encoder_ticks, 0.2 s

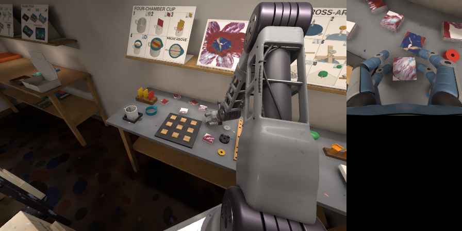R joints 34 49 117 -23 -29 98, 821 -322 32, 64 -21 -74, -30 -95 0, 63, tips 18 -40 147, 18 39 146, -18 39 147, -18 -40 147. Torso joints 445. Base. Head -20 40. Camera 276 161 625, 72 -26 -64, -35 -94 0
2440,2606,3378,1784,1714,3162,63,18,-40,147,18,39,146,-18,39,147,-18,-40,147,445,0,0,2048,1818,2503

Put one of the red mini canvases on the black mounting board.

2440,2611,3376,1788,1711,3159,54,18,-35,147,18,34,146,-18,34,147,-18,-35,147,445,0,0,2048,1818,2503
